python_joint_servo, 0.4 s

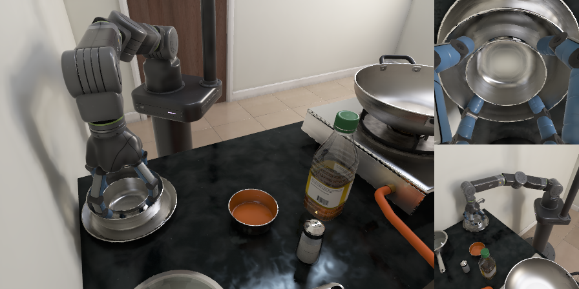R joints -10 68 57 32 129 -93 126, 629 277 908, 0 0 -100, 0 100 0, 96, tips 0 -58 147, 56 -1 147, 0 54 147, -55 -2 147. Camera 950 610 1323, -75 -31 -58, -37 93 -1
arm.servo_j([-0.175, 1.187, 0.998, 0.557, 2.247, -1.621, 2.206])
arm.gripper.move(0.096)
arm.move_thumb(0.000, -0.058, 0.147)
arm.move_index(0.056, -0.001, 0.147)
arm.move_middle(0.000, 0.054, 0.147)
arm.move_ring(-0.055, -0.002, 0.147)

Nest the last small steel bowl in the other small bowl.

arm.servo_j([-0.199, 1.177, 1.000, 0.511, 2.247, -1.660, 2.195])
arm.gripper.move(0.098)
arm.move_thumb(0.000, -0.057, 0.146)
arm.move_index(0.057, 0.000, 0.147)
arm.move_middle(0.000, 0.057, 0.147)
arm.move_ring(-0.057, -0.001, 0.147)
